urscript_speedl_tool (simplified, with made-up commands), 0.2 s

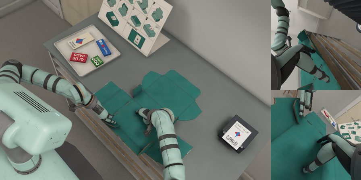R 79 1100 519, 0 100 0, -58 0 82, 62, tips 13 -12 102, 13 90 103, 5 37 63. L -83 1077 531, 32 89 32, -72 1 70, 61, tips 13 10 103, 14 -89 104, 6 -37 62. Base. Camera 1110, 3 85 53, 100 -4 0

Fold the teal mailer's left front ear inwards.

right: speedl(in_tool([0.000, 0.000, 0.000, 0.00, 0.00, 0.00]), a=5)
right: rq_move(104)
right: set_thumb([0.000, 0.000, 0.000])
right: set_index([-0.001, -0.018, 0.003])
right: set_middle([0.000, 0.000, 0.000])
left: speedl(in_tool([-0.118, 0.072, -0.005, 0.02, -0.10, 0.01]), a=5)
left: rq_move(63)
left: set_thumb([0.000, 0.000, 0.000])
left: set_index([0.000, 0.000, 0.000])
left: set_middle([0.000, 0.000, 0.000])
set_base([0.000, 0.000, 0.00])
